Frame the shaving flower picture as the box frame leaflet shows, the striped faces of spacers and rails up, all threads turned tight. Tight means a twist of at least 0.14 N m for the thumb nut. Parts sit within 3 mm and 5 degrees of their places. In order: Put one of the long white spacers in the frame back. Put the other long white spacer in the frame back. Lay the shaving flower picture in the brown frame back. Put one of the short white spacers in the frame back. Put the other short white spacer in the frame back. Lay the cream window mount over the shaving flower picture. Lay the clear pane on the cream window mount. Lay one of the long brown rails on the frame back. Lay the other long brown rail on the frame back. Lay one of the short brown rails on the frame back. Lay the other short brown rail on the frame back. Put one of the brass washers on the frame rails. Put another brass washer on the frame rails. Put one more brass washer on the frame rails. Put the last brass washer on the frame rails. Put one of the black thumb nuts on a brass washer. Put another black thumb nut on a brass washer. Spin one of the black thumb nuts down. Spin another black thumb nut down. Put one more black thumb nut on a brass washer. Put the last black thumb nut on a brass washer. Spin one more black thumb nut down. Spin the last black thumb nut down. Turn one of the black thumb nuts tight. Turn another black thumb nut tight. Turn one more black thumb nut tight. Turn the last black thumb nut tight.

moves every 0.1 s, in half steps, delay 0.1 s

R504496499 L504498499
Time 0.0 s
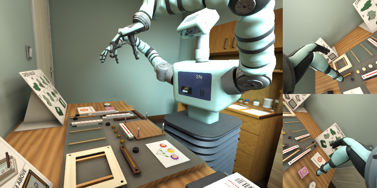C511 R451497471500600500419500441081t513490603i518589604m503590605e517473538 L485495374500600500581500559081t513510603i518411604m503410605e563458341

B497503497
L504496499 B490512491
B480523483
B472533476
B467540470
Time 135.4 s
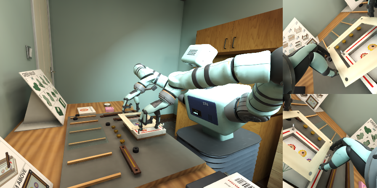C511 R490560417503599490410499457041t513503605i513575606m505537563e498508504 L510559375494600508590502544035t509493604i511427605m505463560e582498325

R525498540t500509500i500491500m500500497 L523496549502500500500
R519498529t500516499i501484499 L516498536i502498500
R513498514t501512500i501488500m500500497 L509498519
R507496503500498500500t502504500i502496500m500500497 Lm500500501
Rt501496500i501503500 L502496502500500500500
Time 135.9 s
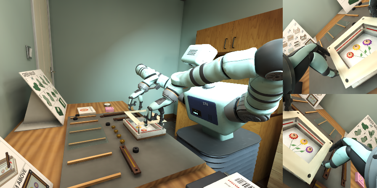C511 R494560426503600491410499457024t511515604i512565605m505537559e501508514 L514559384495599509590501544037t509495604i512427605m505463561e578495330

Rt501494500i501505500m500500497
Rt501493500i501505500 L501498504
R502500498500498500500i501505500m500500499 L501500504500498500500
R499504496500496500500t502495500m500500501 L503504504
R499504496500494500500m500500502 L503506504500496500500
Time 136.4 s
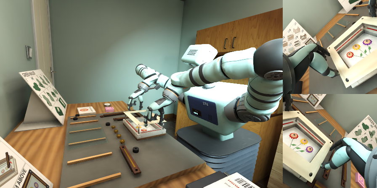C511 R494561426504600491410499455034t511508604i511572605m505537556e501508514 L515560384495600508589501545037t510495604i512427605m505463561e577495330

R499504496i502502500m500500503 L502506502
R501504496t502497500i502502500 L502504502
R503502495m500500502 L504502501
R504500497 L503500504
R504500501i501502500m500500501
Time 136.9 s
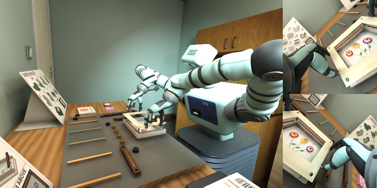C511 R493562425504600491411500454036t511506604i512572605m505537560e501509514 L515562384495600508588501547037t510495604i512426605m505463561e576496331

Rm500500501 L501498504
R502498500500498500500t502498500 L499500504
R501498496m500500501 L498500500
R501500496
R503500495 L502500500
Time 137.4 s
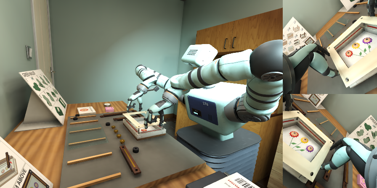C511 R493562425504600491411500454037t510506604i511573605m505537561e501509514 L515562384495600508588501547037t510495604i512426605m505463561e576496331

R506500497
L502500502
R504500499 L501500504
R504502497 L500504502
R504506497 L500506502
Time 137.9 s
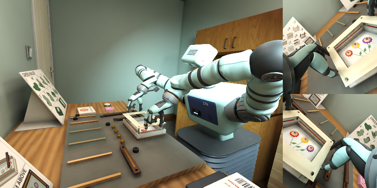C511 R493563425504600491411500454038t511505604i511574605m505537561e501510514 L515563384495600508588501547038t510495604i512426605m505463561e576496331

hold
L502500502500500500500
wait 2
R504496497 L500496502
R504492497 L500492502
R504490499 L500490502
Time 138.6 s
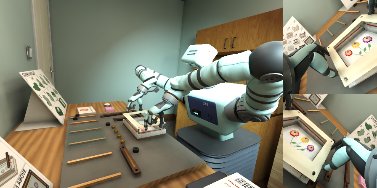C511 R493564425504599491411500454039t511504604i511575605m505537561e501510514 L515563384495600508588501547038t510495604i512426605m505463561e576496331

R504490499 L502490502
hold
hold
L500496502
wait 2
R508498499500502502500 L502498502500502500500
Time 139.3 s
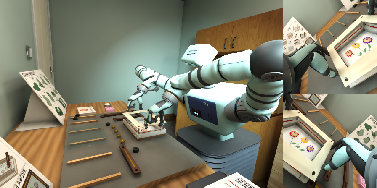C511 R493563425504600491411500454039t511504604i511575605m505537561e501509514 L515562384495600508588501547038t510495604i512426605m505463561e576496331

R512500500498504502500 L502500500500506500500
R512500498 L502502500
R508500497500500500500 L504500499
R504500499 L503500504
R504498501
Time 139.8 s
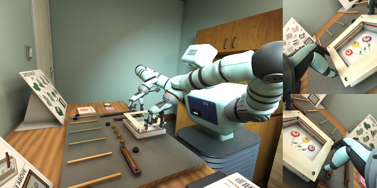C511 R495563426504599490410499456039t511504604i511575605m505537561e501509513 L515563384495600508589501545038t510495604i512426605m505463561e577497330

R502498502 L501498504
R500498500 L499498504
R501498496 L498498500
L500498498
R505498495 L502498500
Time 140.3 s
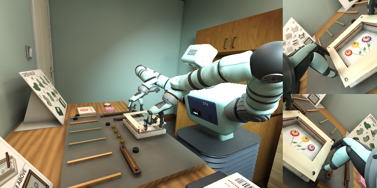C511 R494564426504599490410499456039t511504604i511575605m505537561e501510514 L515564384495600508589501545038t510495604i512426605m505463561e576497330

L504498501
R506498499 L505498503
R504498501 L503498506
L501498506
R502498500 L498498502
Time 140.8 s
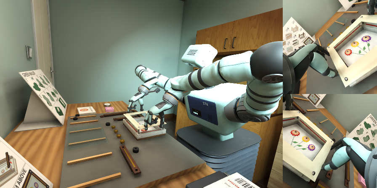C511 R495564426504599490410499456039t511504604i511575605m505537561e500510514 L515564384495600508589501545038t510495604i512426605m505463561e576497330

R502498498 L498500500
R501498496 L500500500
R503498495 L502498500
R508498497 L504498499
R506498497 L504498501
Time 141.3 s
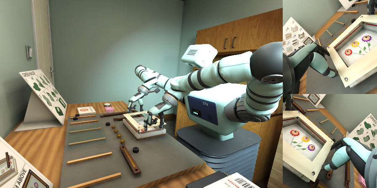C511 R495565426504599490410499456039t511504604i511575605m505537561e500510513 L515564384495600508589501545038t510495604i512426605m505463561e576497330

R502498500 L501498504
R502502500 L501502504
R504504499 L502504502
hold
R504498497 L500498502
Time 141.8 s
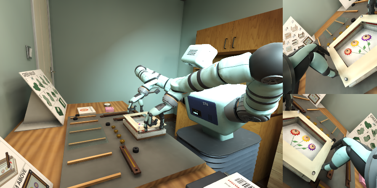C511 R494566426504599490410499456039t511504604i511575605m505537561e500510513 L515565384495600508589501545038t510495604i512426605m505463561e575498330

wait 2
R504494499 L503494504
R504492499 L503490504
R504490497 L500490502
R504490497 L500490502
hold
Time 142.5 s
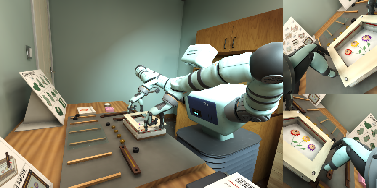C511 R494565426504599490410499456039t511504604i511575605m505537561e500510514 L515564384495600508589501545038t510495604i512426605m505463561e576497330

hold
hold
R504492499 L502492502
R504488499 L502488502
R506492497 L502492502
R505498495 L504498501
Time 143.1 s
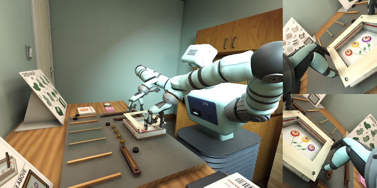C511 R495563426504599490410499456039t511504604i511575605m505537561e501510514 L515563384495600508589501545038t510495604i512426605m505463561e576497330

R506498497
R504498501 L501500506
R502496502 L499498506
R500496500 L499498504
R499496496 L498498500
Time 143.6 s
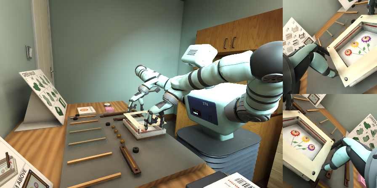C511 R495564426504599490410499456039t511504604i511575605m505537561e501510514 L515563384495600508589501545039t510495604i512425605m505463561e576497330

R501498494 L500498498
R505498495 L504498497
R508498497 L506498501
R508498499 L505498503
R506496501 L503498506
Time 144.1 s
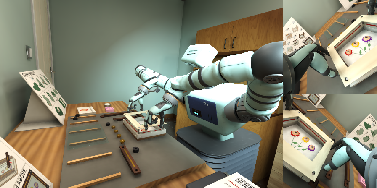C511 R495564426504599490410499456039t511504604i511575605m505537561e500510513 L515564384495600508589501545039t510495604i512425605m505463561e576497330

R502496502 L499498506
R500498500 L497498505
R499498496 L498498500
R501498494 L500498498
R505498495 L502498500
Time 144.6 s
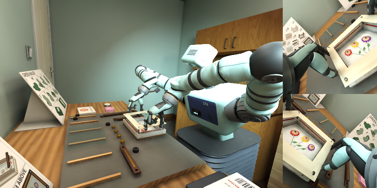C511 R494564426504599490410499456039t511504604i511575605m505537561e500510514 L515564384495600508589501545039t510495604i512425605m505463561e576497330

R508496497 L506498501
R508496499 L505498503
R506498501 L503498506
R502498502 L501496506
R500498500 L497496505e495498505
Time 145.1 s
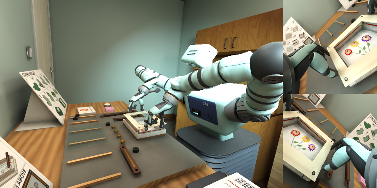C511 R495564426504599490410499456039t511504604i511575605m505537561e500510514 L515564384495600508589501545039t510495604i512425605m505463561e576497330

R499496496 L498498500e497498505
R501496494 L500498498
R505498495 L502498500
R508498497 L506498501
R506498499
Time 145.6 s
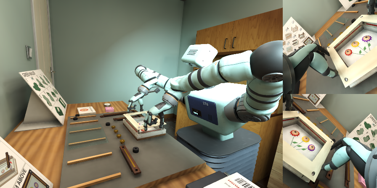C511 R494564426504599490410499456039t511504604i511574605m505537561e500510513 L515564384495600508589501545039t510496604i512426605m505463561e576496330

R504498499 L501498504
R504502499 L501500504
R504504499 L501504504
hold
hold
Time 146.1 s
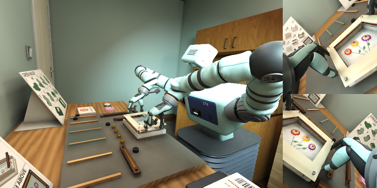C511 R495565426504599490410499456039t511504604i511575605m505537561e500510513 L515565384495600508589501545039t510495604i512425605m505463561e576497331

hold
R504502497498498502500 L502498502498500502500
R504506497496498503500 L502502502497500505500
R504510497494500503500 L500504502495500505500
R504510497494500503500 L500506502494502503500
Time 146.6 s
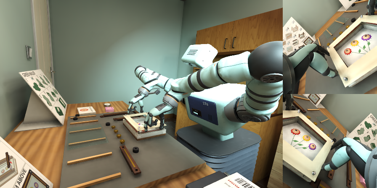C511 R495567426503599489410498456039t511504604i511575605m505537561e500511514 L515566384494600507589502545039t510495604i512425605m505463561e575497331

R504510499 L501508504
R504514499 L500508502
R504518497 L500508502500500500500
R502520498 L500508502
R502522498 L498504502
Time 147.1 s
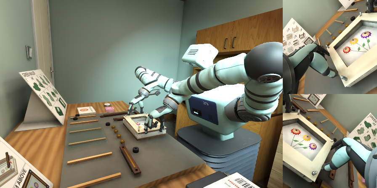C511 R495568426503599487410496456039t511505604i511575605m505537561e500512514 L515568384493600505589505545039t510495604i512425605m505463561e573497332

R502522500 L498502500
R501522504t502499501i502501501 L500500498t503502500i501499500
R499522506t502497501i502503501m500500501 L503498493t503503500i501498500m500500501
R498520511t501496501 L506496489t502504500i501497500
R496518513499500506500i500503500m500500501 L506492489i500497500
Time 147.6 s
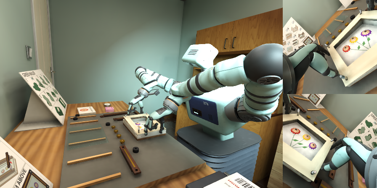C511 R494568426504599487411498455040t514504604i512577606m505537562e500513516 L516570383493600505589505544041t512497604i513424605m505463562e574498331

R498508513t497495500 L505482491
R500498510t494494500i500501500 L505476493
R501486506t497498500 L504480497
Rt499500500
hold
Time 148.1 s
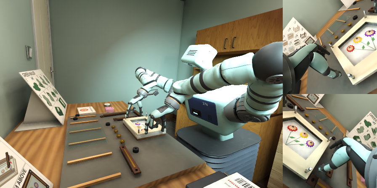C511 R493568429502599487411496455047t512499605i513579606m505537562e501513518 L516566381493600505589505544044t513499604i513422605m505463562e577497329

hold
hold
L502498500
R502498498 L504498499
R499498496 L504498497
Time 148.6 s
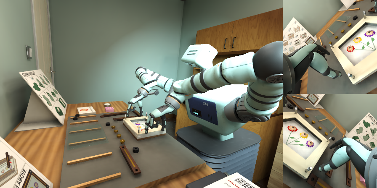C511 R493568429502599487411495455046t512500605i513579606m505537562e501513518 L516566381493600505589505544044t513499604i513422605m505463562e577497329

hold
hold
hold
R497488496t500503500i500497500 L491492495t500497500i500502500
R486478492 L476484490t500492501i500507501m500500499
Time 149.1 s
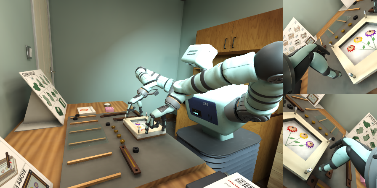C511 R493568428502599487411495455045t512500605i513579606m505537562e501513517 L516566381493600505589505544044t513499604i513422605m505463562e577497329

R463484484t500501500i500499500 L456478481t500498500i500503500m500500501
R439496474502500500500t500502500i500498500e488502476 L439476474502500500500i500501500m500500501
R418502464502502500500t501509500i501492500m500500498e481506461 L417474468t500502500
R403502458502502500500t500501500i500499500m500500501e478510455 L404476460502502500500
R397504457t500508500i500493500m500500499 L397492457m500500499
